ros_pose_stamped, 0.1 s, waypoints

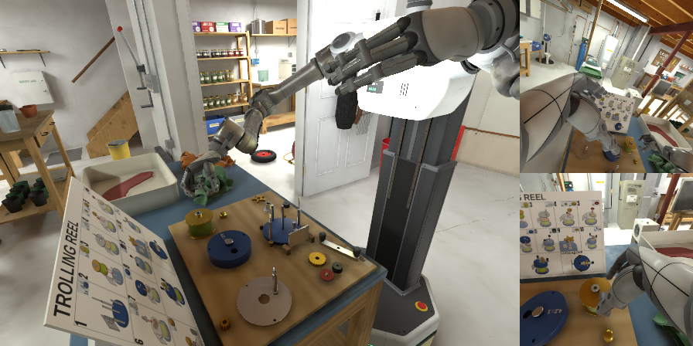R 735 -119 116, 17 55 -82, 96 -27 2, 16, tips 16 28 122, 17 74 123, 7 47 80, -11 43 71. L 538 255 468, 34 -78 -52, -94 -34 -11, 104, tips 9 10 133, 25 -112 135, 6 -113 135, -11 -113 131. Base. Camera 852 558 498, -39 -82 -43, -89 44 -4
right_pose: {position: {x: 0.7355, y: -0.1190, z: 0.1163}, orientation: {x: -0.759, y: -0.577, z: -0.246, w: 0.173}}
right_gripper: {position: 0.0164}
right_thumb: {thumb_x: 0.0159, thumb_y: 0.0278, thumb_z: 0.1221}
right_index: {index_x: 0.0174, index_y: 0.0741, index_z: 0.1231}
right_middle: {middle_x: 0.0067, middle_y: 0.0468, middle_z: 0.0799}
right_ring: {ring_x: -0.0106, ring_y: 0.0433, ring_z: 0.0712}
left_pose: {position: {x: 0.5378, y: 0.2549, z: 0.4683}, orientation: {x: 0.698, y: -0.523, z: 0.426, w: 0.242}}
left_gripper: {position: 0.1037}
left_thumb: {thumb_x: 0.0088, thumb_y: 0.0099, thumb_z: 0.1331}
left_index: {index_x: 0.0249, index_y: -0.1125, index_z: 0.1348}
left_middle: {middle_x: 0.0065, middle_y: -0.1125, middle_z: 0.1353}
left_ring: {ring_x: -0.0114, ring_y: -0.1132, ring_z: 0.1313}
base: {forward: 0.0000, left: 0.0000, turn_left: 0.000}

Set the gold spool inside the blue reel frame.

right_pose: {position: {x: 0.7515, y: -0.1004, z: 0.0938}, orientation: {x: -0.758, y: -0.578, z: -0.250, w: 0.172}}
right_gripper: {position: 0.0166}
right_thumb: {thumb_x: 0.0156, thumb_y: 0.0276, thumb_z: 0.1222}
right_middle: {middle_x: 0.0067, middle_y: 0.0469, middle_z: 0.0801}
right_ring: {ring_x: -0.0106, ring_y: 0.0433, ring_z: 0.0706}
left_pose: {position: {x: 0.5379, y: 0.2548, z: 0.4682}, orientation: {x: 0.697, y: -0.523, z: 0.426, w: 0.241}}
base: {forward: 0.0002, left: -0.0001, turn_left: 0.000}
